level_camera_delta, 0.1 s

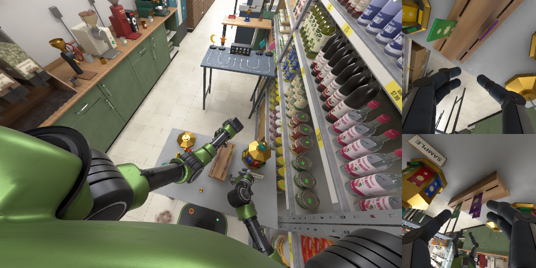R 218 795 234, -1 85 52, -85 27 -45, 62, tips 0 -40 145, 12 39 147, -12 39 147. L 139 822 479, 10 97 24, -97 15 -19, 27, tips 0 23 146, 12 -22 147, -12 -21 147. Base. Camera 1006, 0 84 54, 100 0 0

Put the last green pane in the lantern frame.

R500500500500500500501t500501500i500500500m500500500 L556504470501543515501t500500500i500500500m500500500 B500500500
